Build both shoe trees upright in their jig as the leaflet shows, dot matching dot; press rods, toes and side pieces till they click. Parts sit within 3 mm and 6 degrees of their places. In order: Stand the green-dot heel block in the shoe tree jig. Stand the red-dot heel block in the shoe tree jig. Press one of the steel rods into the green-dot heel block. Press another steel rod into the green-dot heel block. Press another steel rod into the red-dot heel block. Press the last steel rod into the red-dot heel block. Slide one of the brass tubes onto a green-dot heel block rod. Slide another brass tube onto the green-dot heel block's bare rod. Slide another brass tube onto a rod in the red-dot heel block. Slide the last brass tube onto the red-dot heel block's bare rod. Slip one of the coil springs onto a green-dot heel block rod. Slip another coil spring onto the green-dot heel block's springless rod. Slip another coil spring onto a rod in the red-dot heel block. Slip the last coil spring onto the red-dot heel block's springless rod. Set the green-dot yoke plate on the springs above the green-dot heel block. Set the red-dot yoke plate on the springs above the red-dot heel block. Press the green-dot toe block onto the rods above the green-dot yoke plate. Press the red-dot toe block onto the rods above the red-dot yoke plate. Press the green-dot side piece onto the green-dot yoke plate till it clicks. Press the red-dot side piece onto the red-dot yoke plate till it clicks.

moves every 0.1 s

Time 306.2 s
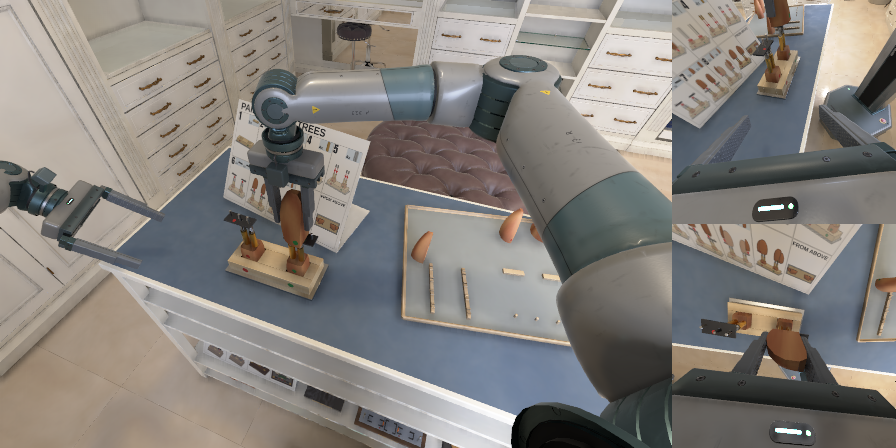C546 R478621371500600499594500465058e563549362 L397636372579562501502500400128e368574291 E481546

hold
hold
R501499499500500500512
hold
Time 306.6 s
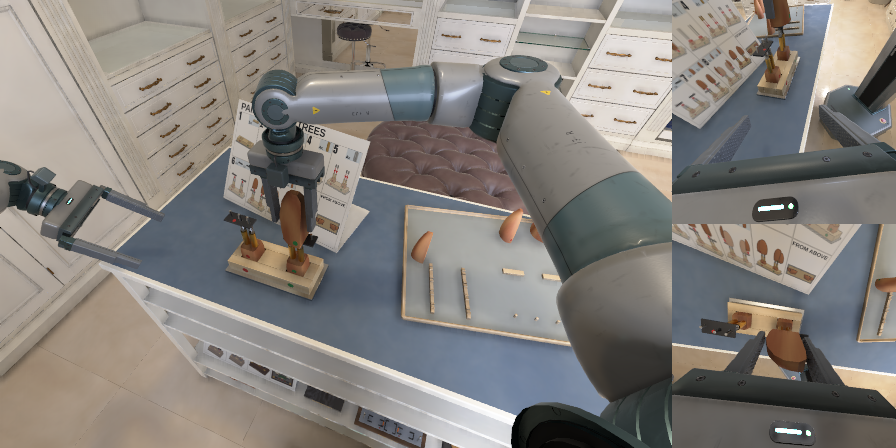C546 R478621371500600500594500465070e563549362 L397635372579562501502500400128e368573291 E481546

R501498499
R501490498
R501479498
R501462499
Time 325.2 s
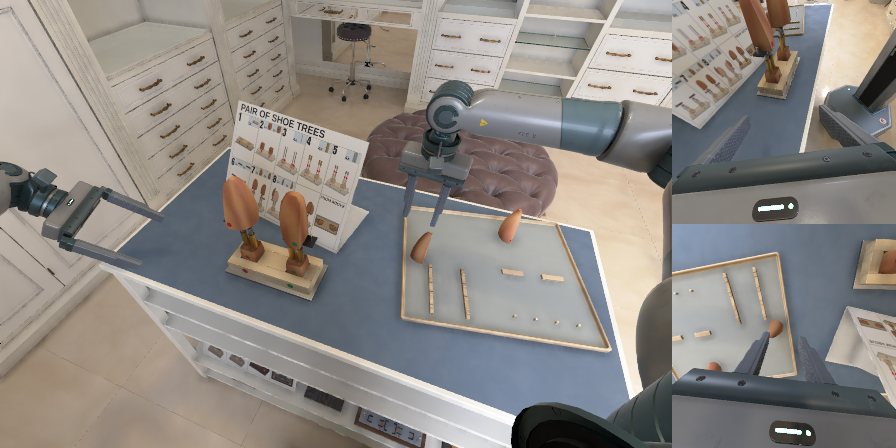C546 R551631382500600500412500547054e623557337 L396636372579562501502500400128e368574292 E481546

R514522496
R504514498
R500507499
R499502499
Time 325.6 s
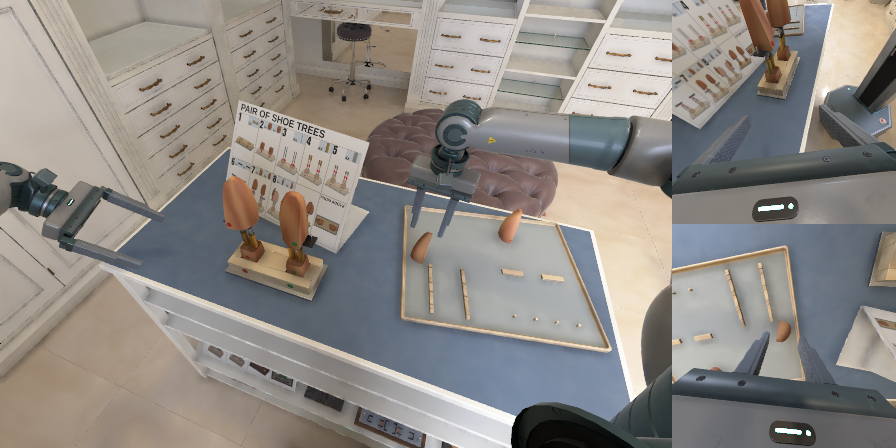C546 R555638381499600500412499548054e626560335 L396636372579562501502500400128e368574292 E481546

hold
hold
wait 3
R498498499
R497498499
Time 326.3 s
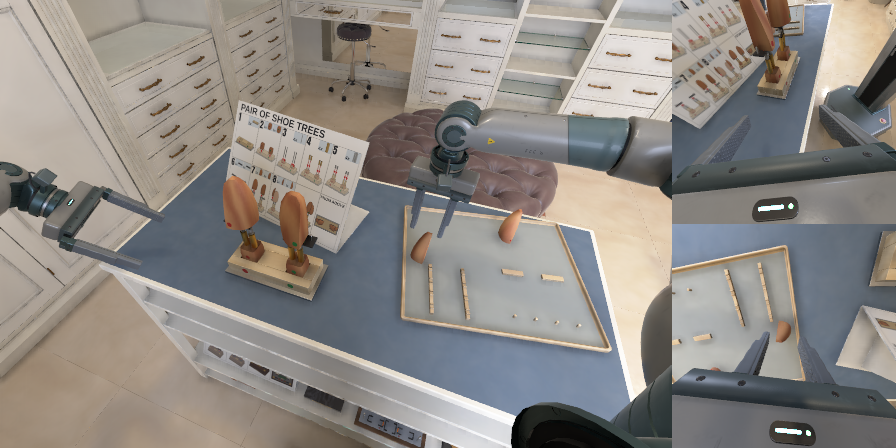C546 R554638381499600500412499548054e626560335 L396636372579562501502500400128e368574291 E481546

hold
hold
hold
R500508499e495500504
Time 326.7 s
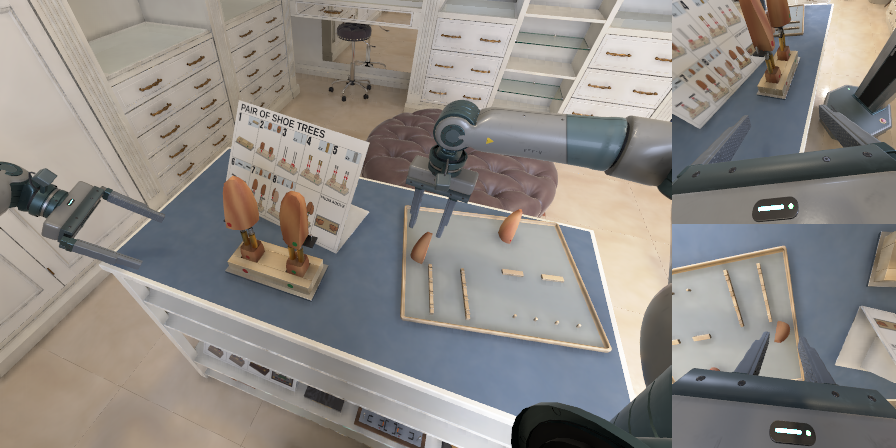C546 R554638381499600500412499548054e625560335 L396636372579562501502500400128e368574292 E481546

R499518499
R499528499
R500535498
R500537499
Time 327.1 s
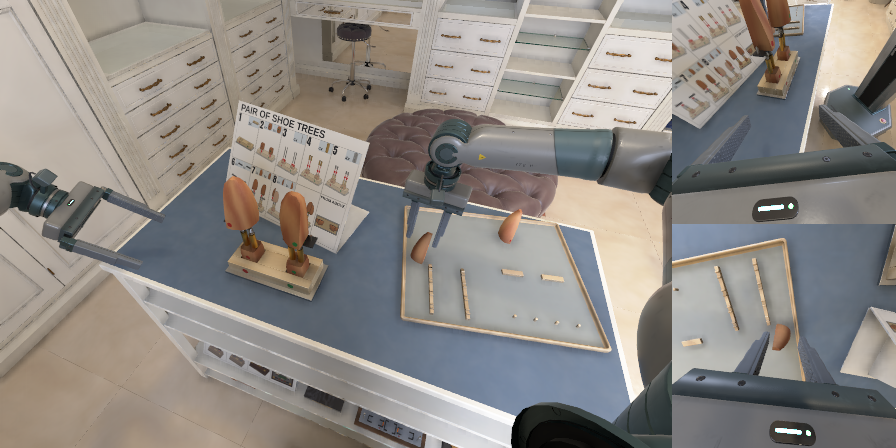C546 R554649381500600500412500548054e624562336 L396636372579562501502500400128e368574292 E481546

R500537499
R500531498
R500524499
R500513499
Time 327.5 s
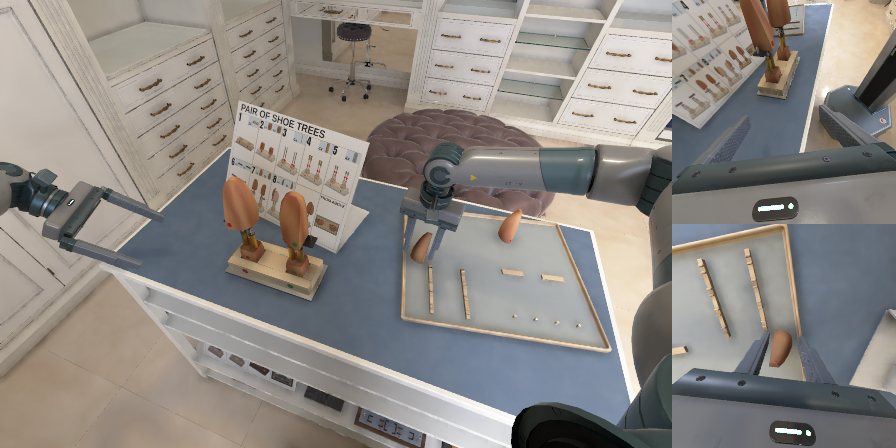C546 R554660381500600500412500548054e623568336 L396636372579562501502500400128e368574291 E481546

hold
hold
hold
R499499499500500499470
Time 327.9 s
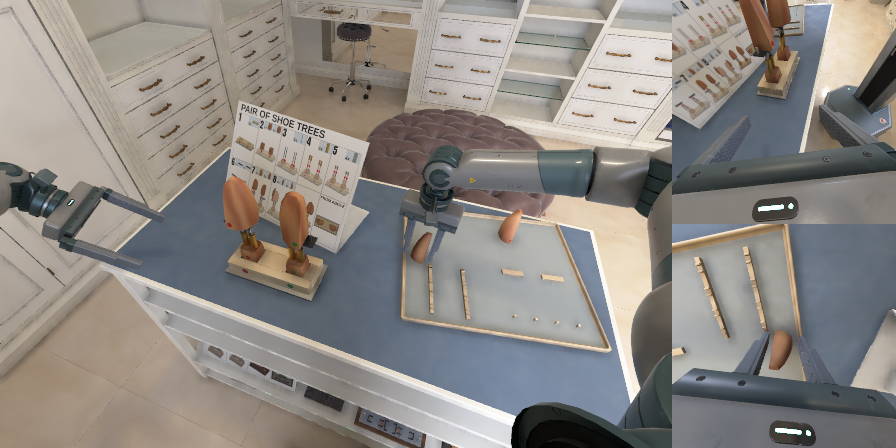C546 R554660381500600500412500548051e623568336 L396636372579562501502500400128e368574292 E481546

hold
hold
hold
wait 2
R500489498500499500500
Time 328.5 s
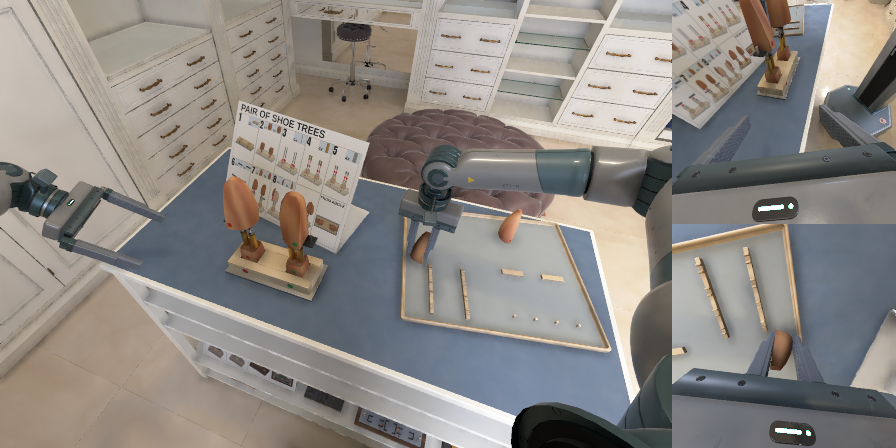C546 R553660381500600500412500548033e622568337 L396636372579562501502500400128e368574292 E481546

R499478497500498500500
R493462494500494500500
R486453489500489500500
R476453482500480500500
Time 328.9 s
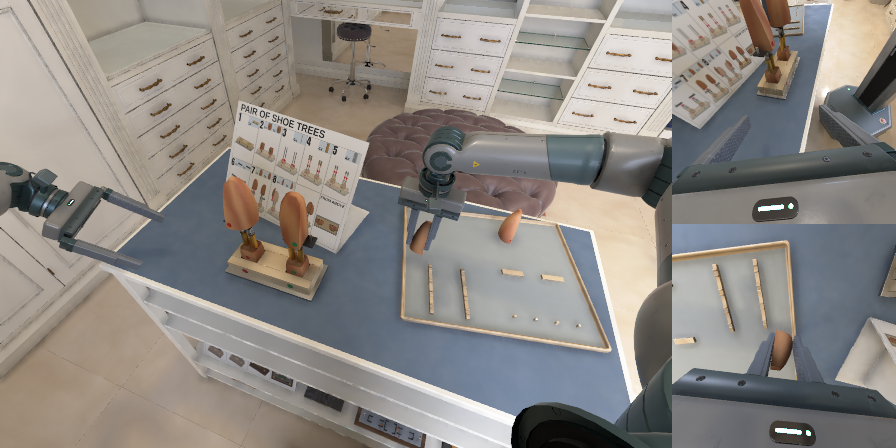C546 R550647379500600500408500539033e623564337 L396636372579562501502500400128e368574291 E481546

R468460475500473500500e487486512
R463469472499468500500e481488516
R460474472499467500500e475490519
R459477475499466500500
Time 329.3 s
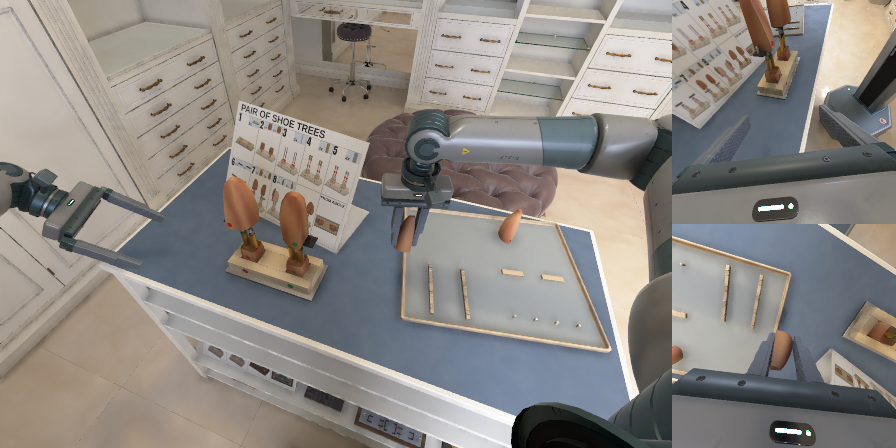C546 R539637371500600500400500506033e618560341 L396636372579562501502500400128e368574292 E481546

R458477478500466500500
R457478481500466500500
R456477485500466500500
R455478488499466500500
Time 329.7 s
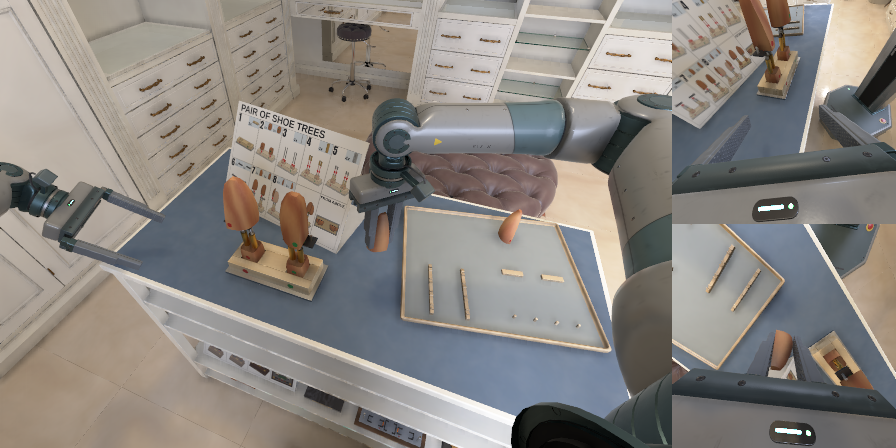C546 R521628364500600500409500459033e607557349 L396636372579562501502500400128e368574292 E481546

R455478491500467500500
R454478495500467500500e454487520
R453478498500467500500
R453478501500467500500
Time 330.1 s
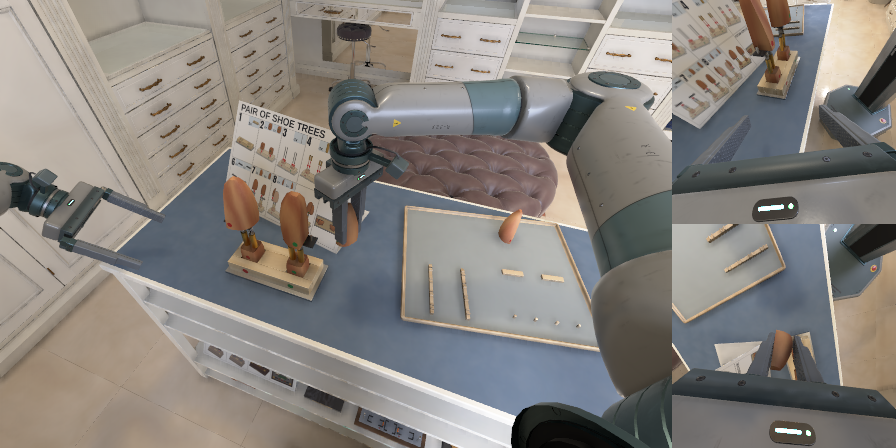C546 R505620363501600500434500425033e591553356 L397636372579562501502500400128e368574291 E481546

R455480502500469501500
R462484502500474501500
R471490502501479501500
R481497502501485500500
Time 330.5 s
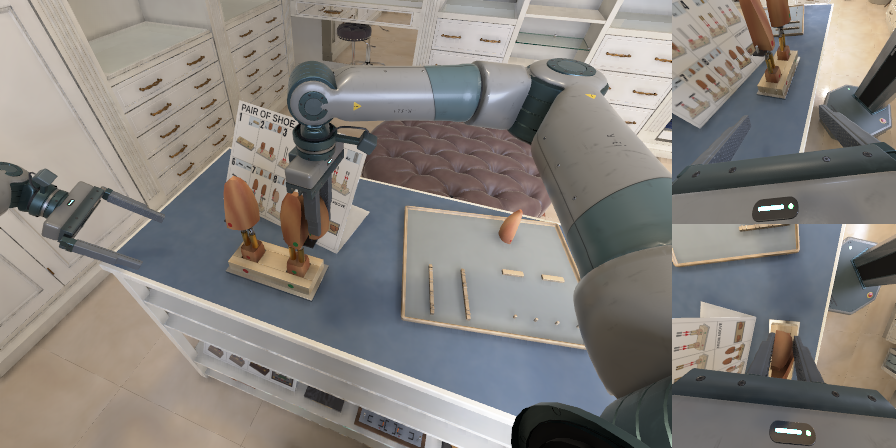C546 R491616364500600500461500408033e577550360 L397636372579562501502500400128e368574291 E481546

R488502501501490500500
R494503500
R498503499
hold
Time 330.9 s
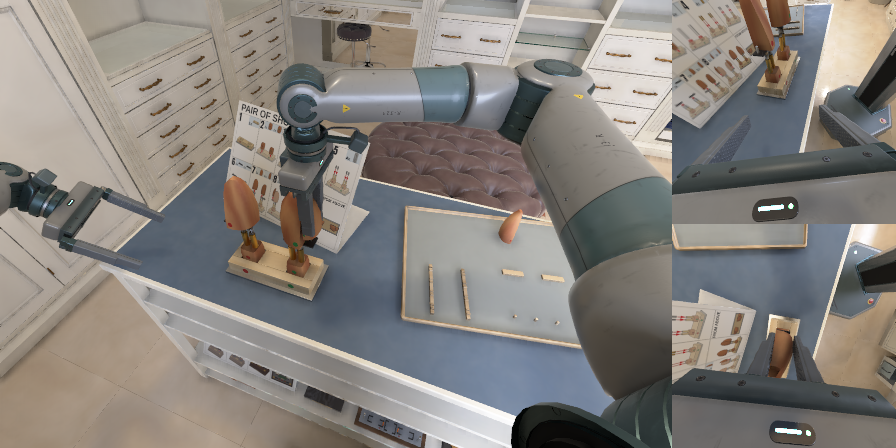C546 R489617364500600500466500406033e574550360 L397636372579562501502500400128e368574291 E481546

hold
R501499499
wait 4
R502499499
hold
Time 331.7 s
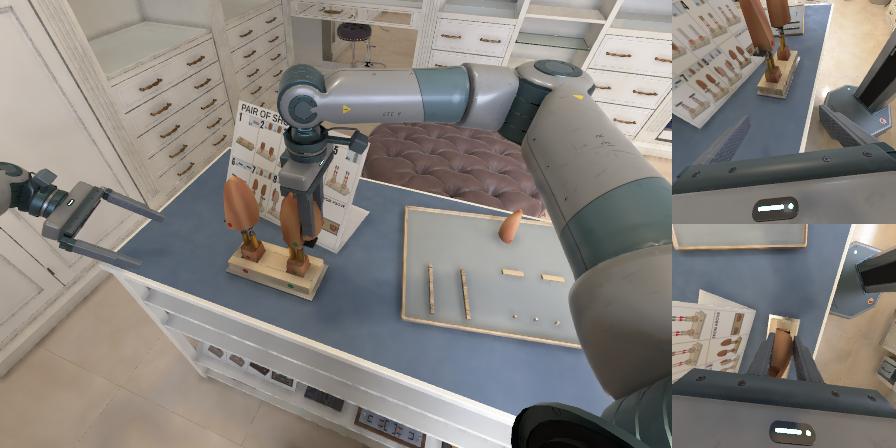C546 R489617364500600500466500406033e574550360 L397636372579562501502500400128e368574291 E481546

R502499499
hold
hold
R501500500499499500500
R500502501498499500500
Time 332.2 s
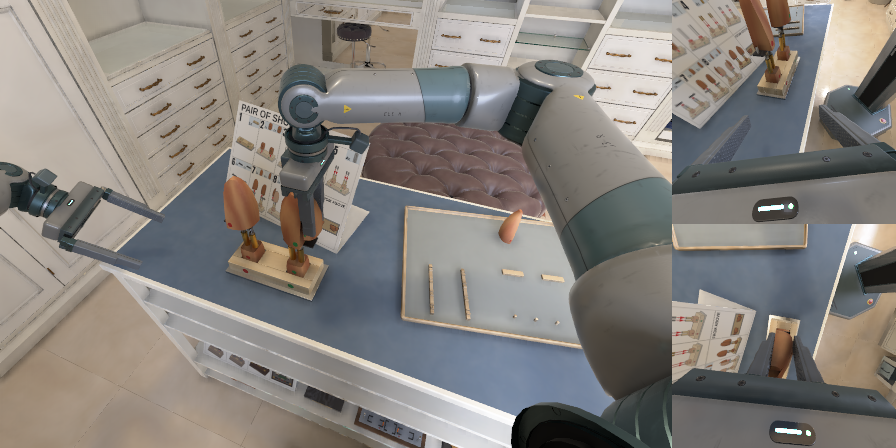C546 R489617365500600500467500406033e574550360 L397636372579562501502500400128e368574291 E481546

R500503501498499500500
R500504501
R500505501
R500505500
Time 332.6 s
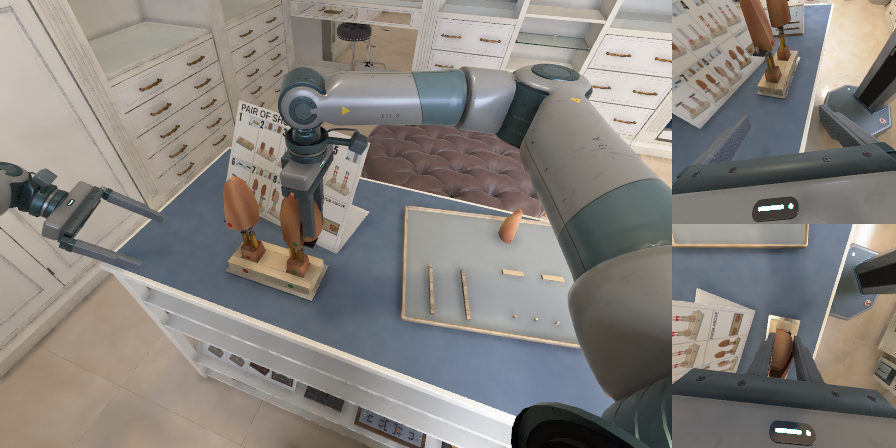C546 R489619365500600498467498405033e574552360 L397636372579562501502500400128e368574291 E481546

R500505499
R500505499
R500506498
R500506498
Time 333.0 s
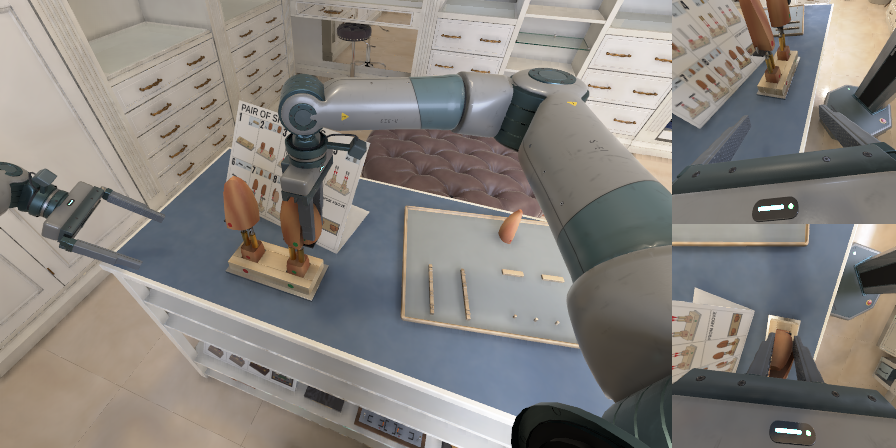C546 R489621365500600498467498405033e573553361 L397636372579562501502500400128e368574291 E481546

R500506498
R500505498
R500505499
R501505499
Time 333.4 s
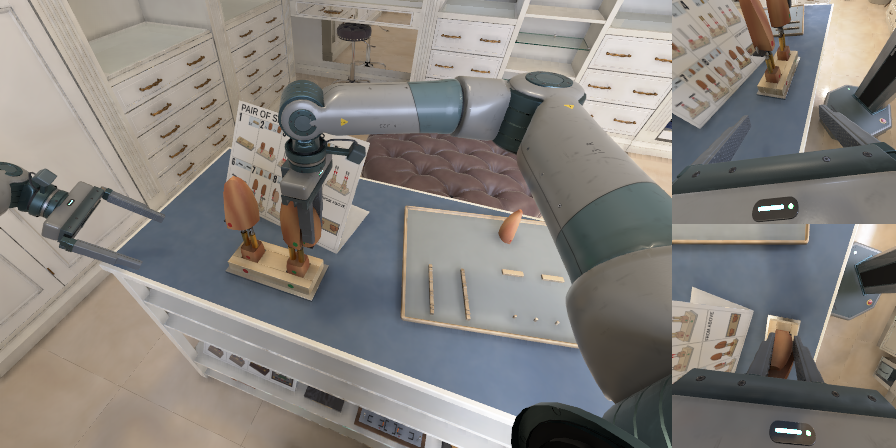C546 R488623365500600498467498405033e573554361 L397636372579562501502500400128e368574291 E481546

R501507499
R501508499499500500500
R500509499
hold
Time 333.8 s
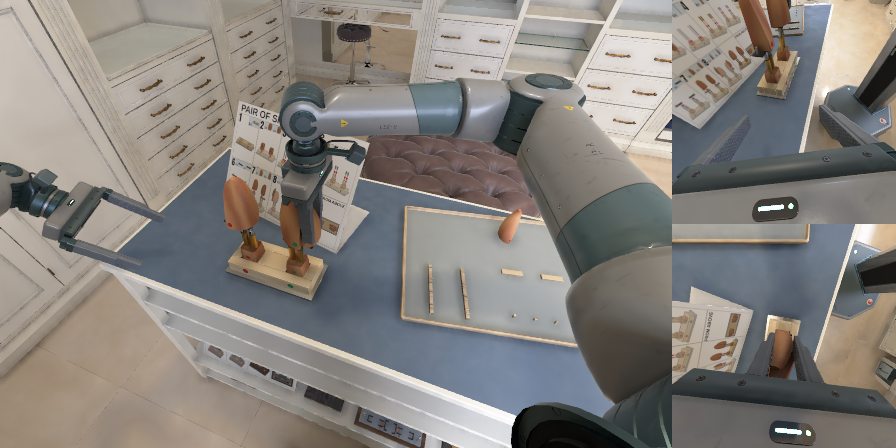C546 R488623366500600498467498405033e573555361 L396636372579562501502500400128e368574292 E481546

R500500500500500500500
hold
R501500499
hold
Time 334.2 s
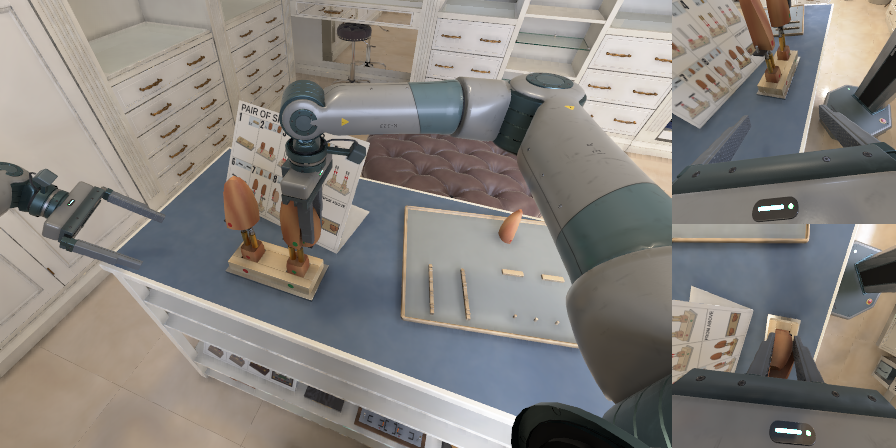C546 R488623365499600498468498405033e574555360 L397636372579562501502500400128e369574292 E481546

hold
hold
hold
R501501499500500499512
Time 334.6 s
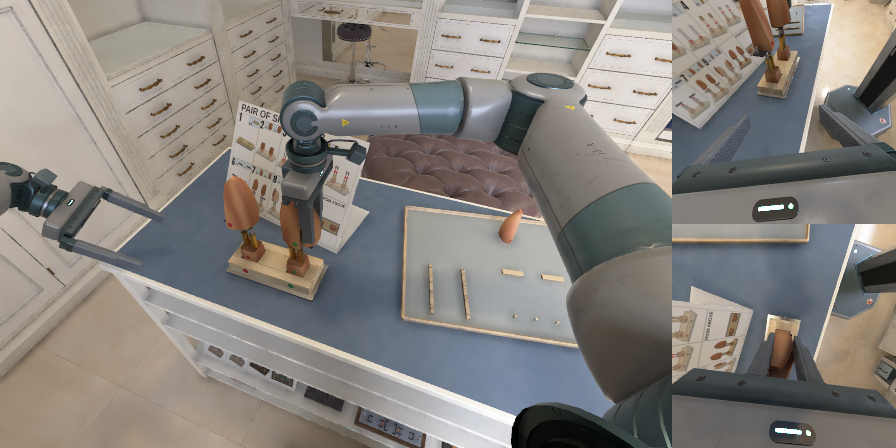C546 R488623365499600498467498405033e574555361 L397636372579562501502500400128e368574291 E481546

R501501499499500499500
hold
hold
R501498499
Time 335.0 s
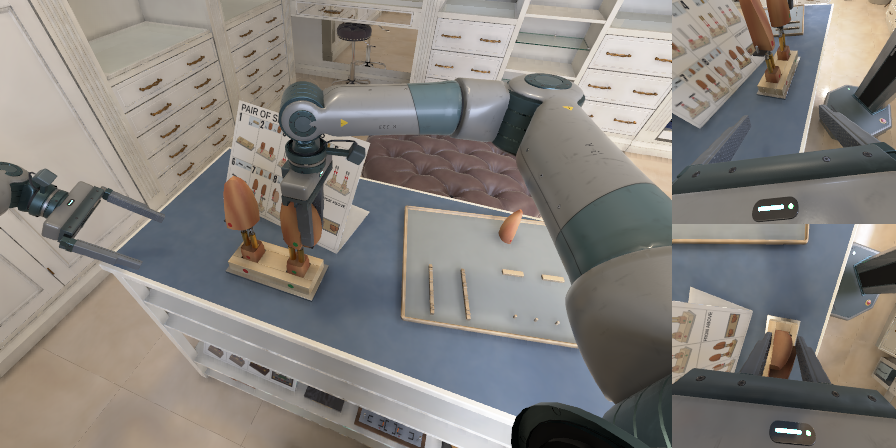C546 R488624365500600497467498405045e573555360 L397636372579562501502500400128e368574291 E481546

R501491499
R501482499
R506469500500504500500
R514459502500510500500
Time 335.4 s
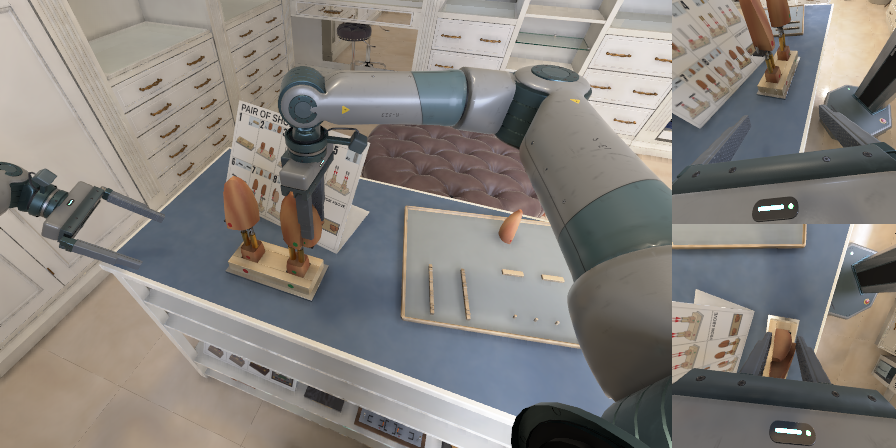C546 R489616365500600497465498406045e574552360 L397636372579562501502500400128e368574291 E481546

R528463506500518500500
R540477510500525500500
R549494512500531499500
R552505513500533499500
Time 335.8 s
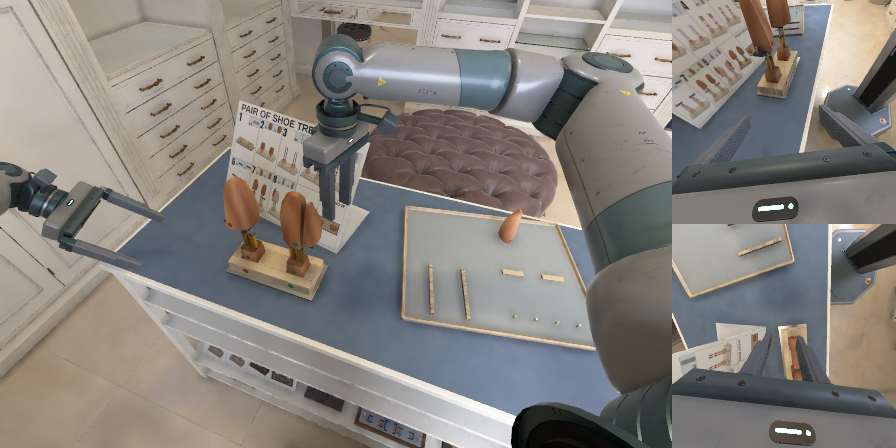C546 R501609368500600498441498419045e586547358 L397636372579562501502500400128e368574291 E481546

R552510513500534499500e544505485
R551511512500533499500e541504484
R551511512500533499500e539504483
R551511512500533499509
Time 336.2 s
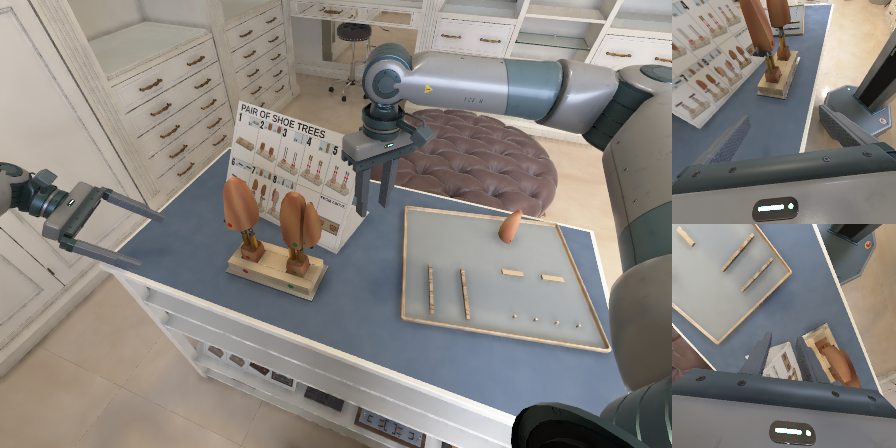C546 R522614374500600498411499455046e602549351 L396636372579562501502500400128e368574291 E481546

R551511513500534499500
R551511513500533500500
R550511513500533500500
R550511512500533499500
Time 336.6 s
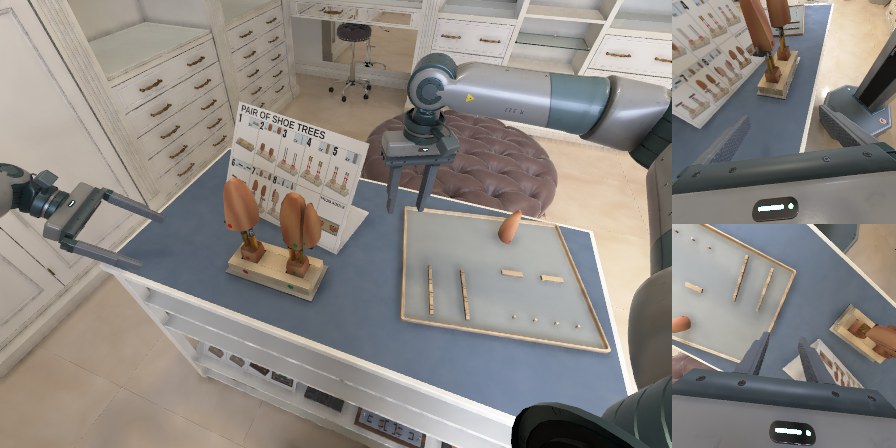C546 R540618379499600498400499496054e616552343 L396637372579562501502500400128e368574292 E481546

R550510512500533499500
R551510512501533499500
R551511513501534499500
R550511513500534499500e523500480
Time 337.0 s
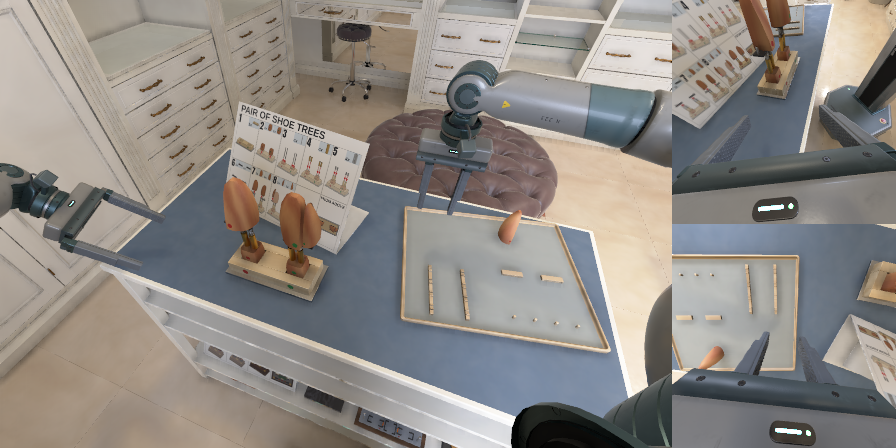C546 R558623384499600498407500537054e627554334 L396637372579562501502500400128e368574292 E481546

R550511513500533499500
R550510512500533499500
R550510512501533499500
R551511512501533499500
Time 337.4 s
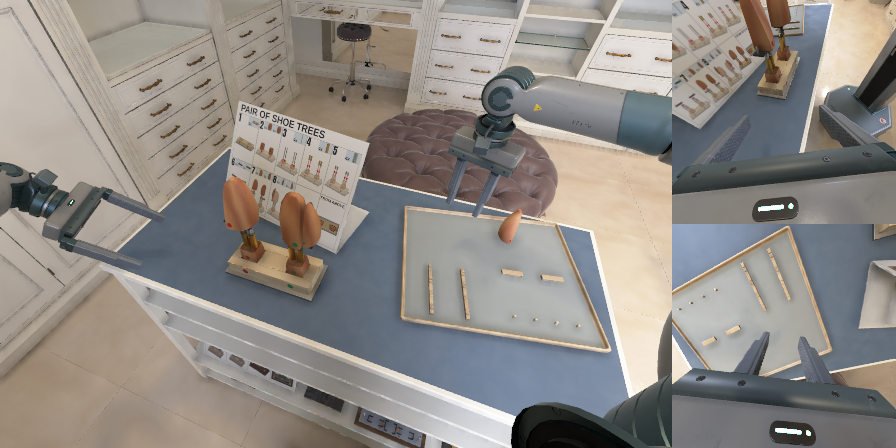C546 R577627388499600498431500572054e634554327 L396636372579562501502500400128e368574292 E481546

R551511513501533500500
R550510513501533500500
R550510512501534499500
R550510512501533499500
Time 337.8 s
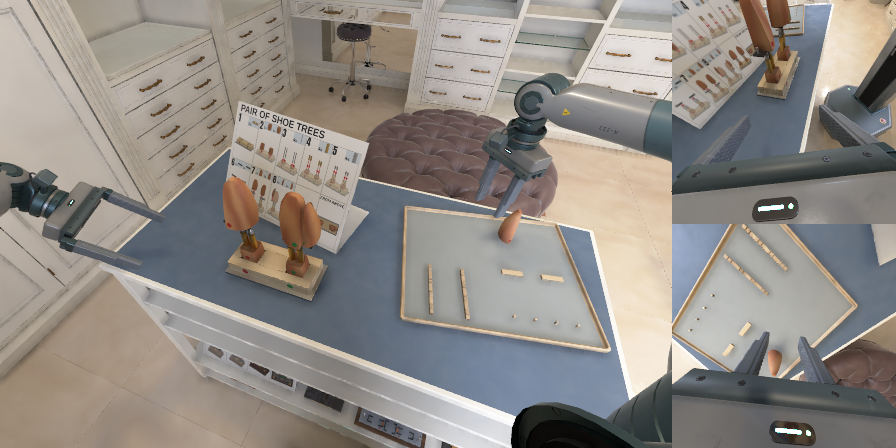C546 R595631393499600499466500594054e639555321 L396636372579562501502500400128e368574292 E481546

R550510512500533499500
R548510512500532499500
R542510510501528499500
R534509508501523499500
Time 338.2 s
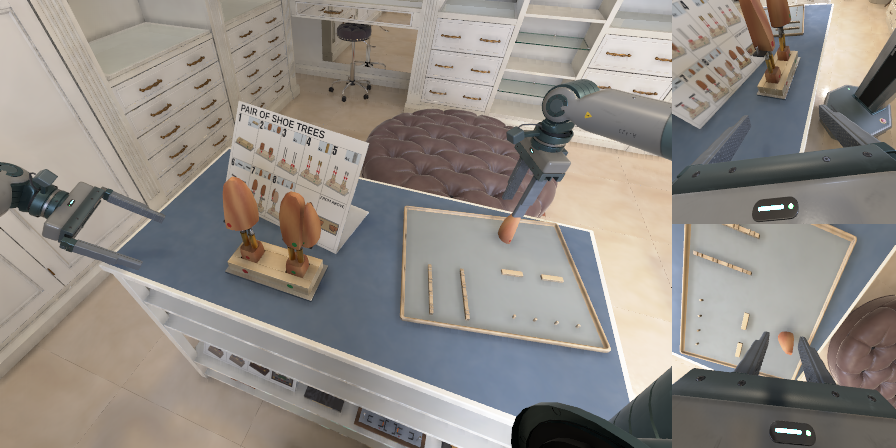C546 R612635398499600500504500600054e641556318 L396636372579562501502500400128e368574292 E481546

R524507505501516499500
R516507503501511500500
R509505502501506500500
R504503500
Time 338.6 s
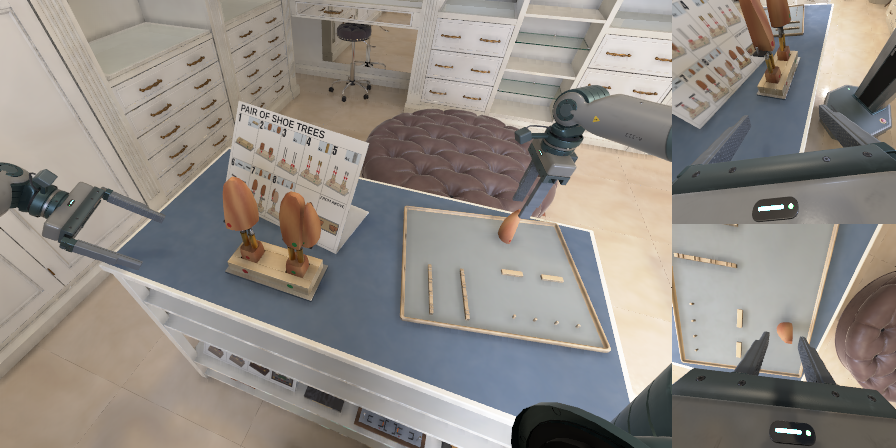C546 R618638399499600500517500599054e642557317 L396636372579562501502500400128e368574292 E481546

hold
hold
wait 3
R498498499
hold
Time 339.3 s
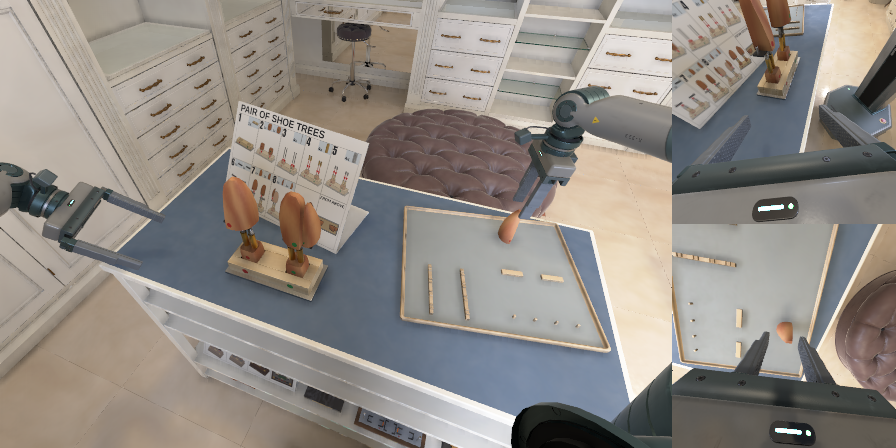C546 R618638399499600500517500598054e642557317 L396636372579562501502500400128e368574292 E481546

hold
R499498498
hold
hold
R500507499500501499500
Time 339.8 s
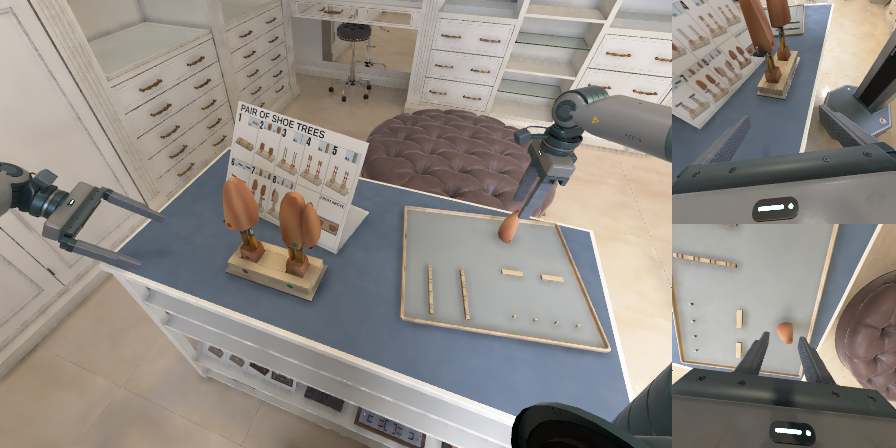C546 R618638399499600501517500598054e642557317 L396636372579562501502500400128e368574292 E481546

R500517499e495501507
R499528499e493505509
R499533499500501500500
R499537498
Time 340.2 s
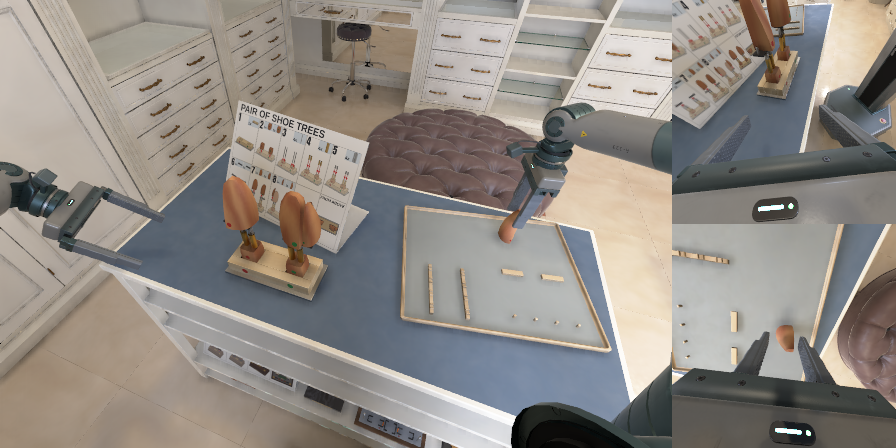C546 R618647399500600500518500598054e640558319 L396636372579562501502500400128e368574292 E481546

R500537498
R499531499
R500522499
R499512499
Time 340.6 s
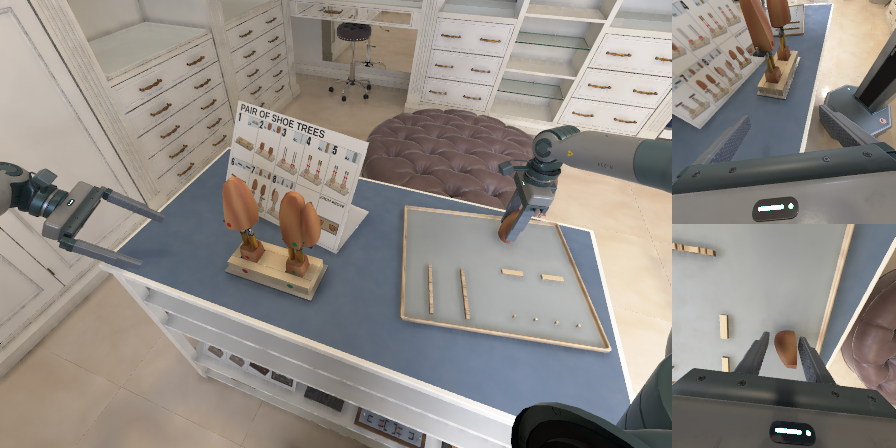C546 R618659399500600500519500598054e638562321 L396636372579562501502500400128e368574292 E481546

hold
hold
hold
R500498499500500500469
hold
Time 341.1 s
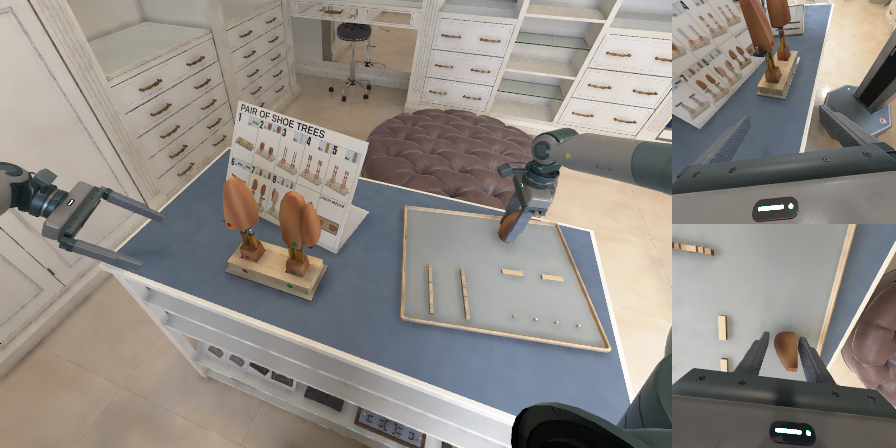C546 R618660399500600500519500598052e638562321 L396636372579562501502500400128e368574292 E481546

hold
hold
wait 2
R495490498
R489481498
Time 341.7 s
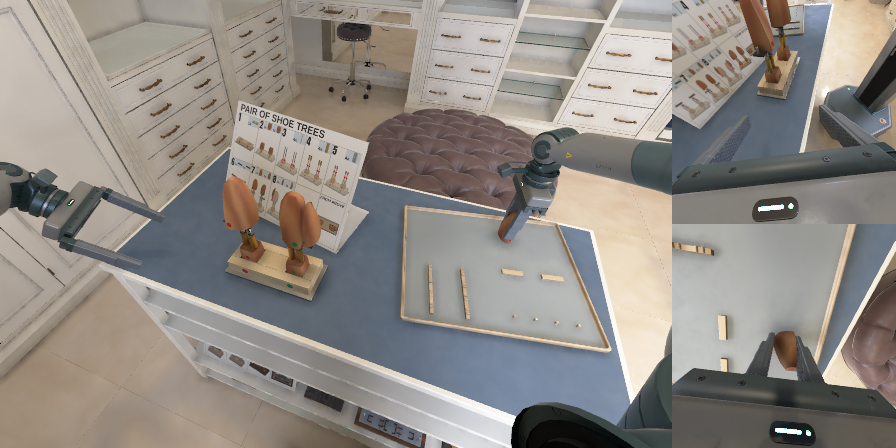C546 R617660399499600500519500598034e638562321 L396636372579562501502500400128e368574292 E481546

R475472496
R461468495500501500500
R450469494500502500500
R445471494500502500500
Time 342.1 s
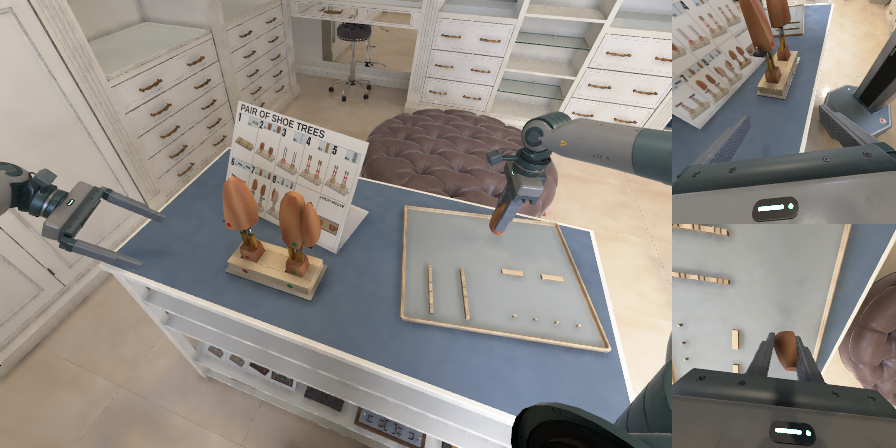C546 R605649398500600501520500598034e638560322 L396636372579562501502500400128e368574292 E481546

R442473493500502500500
R441473493500502500500e483494520
R442473493499502500500e481493521
R441473493499502500500e478494523
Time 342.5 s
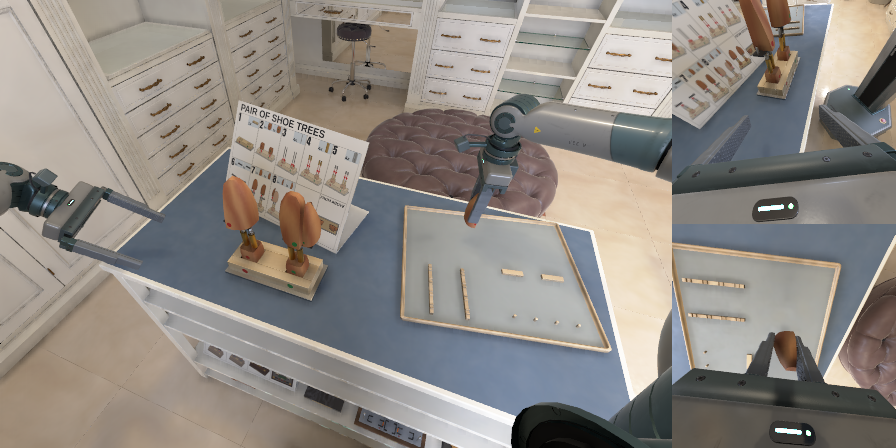C546 R585640397500600501523499597034e634557327 L396636372579562501502500400128e368574292 E481546

R441473493e476495524
R441474493500502500500e474493525
R442474493500502500500e471494526
R442473494500502500500e469494526
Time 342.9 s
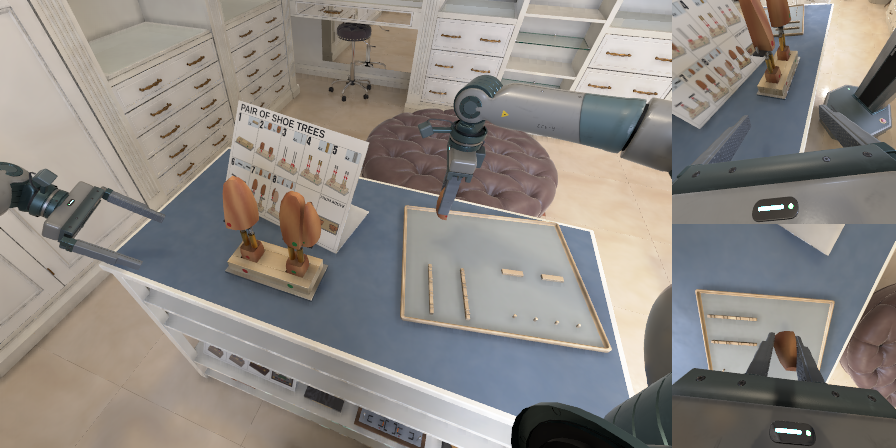C546 R564631395500600500525499597034e625555336 L396636372579562501502500400128e368574291 E481546

R442473493500502501500e467493526
R442474493500502501500
R441473493500502500500
R441473493500502500500
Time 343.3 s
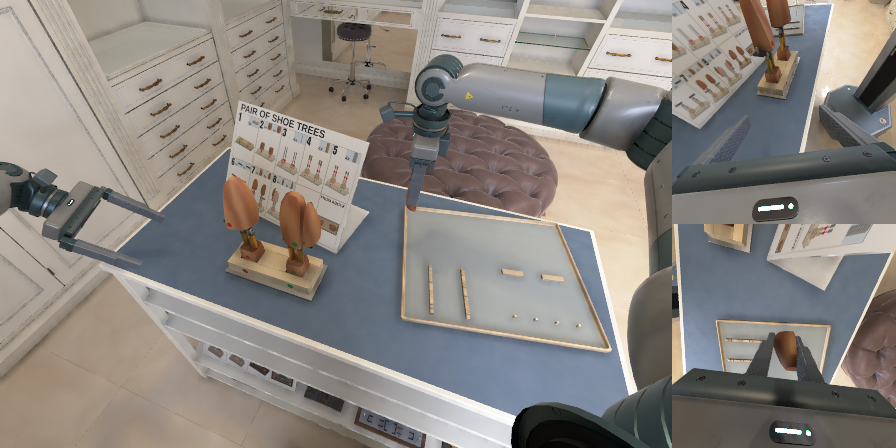C546 R543622393500600500528500596034e614552345 L396636372579562501502500400128e368574291 E481546

R442473494500502500500
R442474493
R442474493500502500500
R442474493500502500500
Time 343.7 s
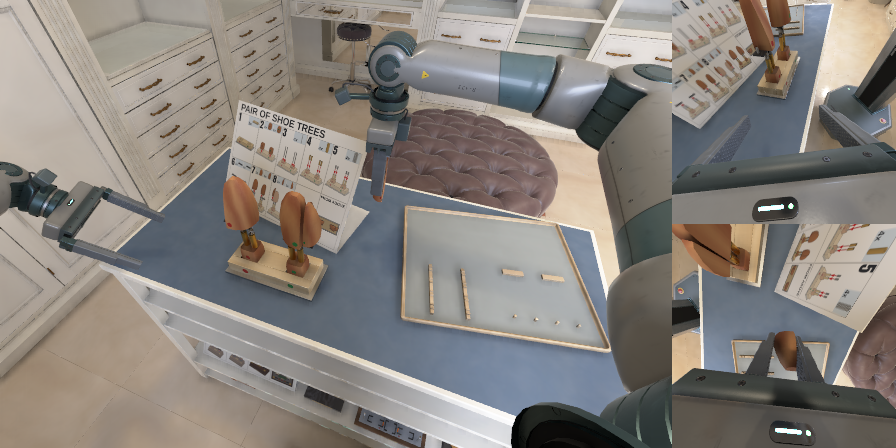C546 R522612391500600500530500595034e598548353 L397636372579562501502500400128e368574291 E481546

R442474494500502501500e448485518
R442474493500502501500
R443473494501502501500
R443474493501502500500
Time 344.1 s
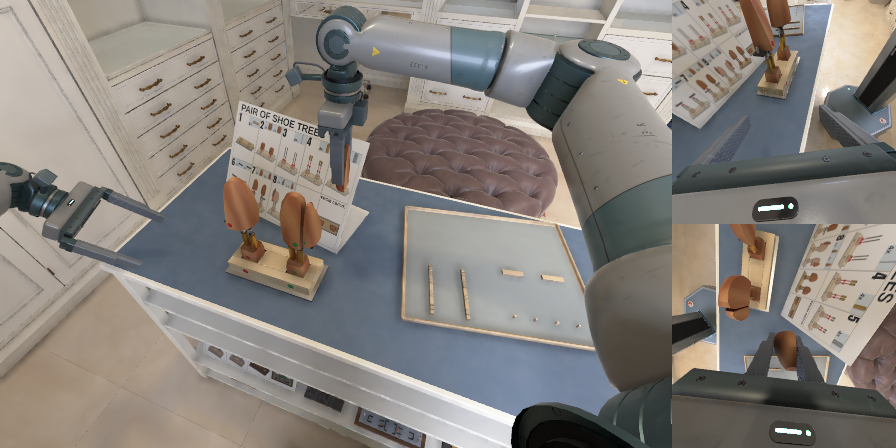C546 R501604389500600500533500595034e580543359 L397636372579562501502500400128e368574291 E481546

R443473493501502500500
R443473493500502500500
R442473493
R443474493500502501500
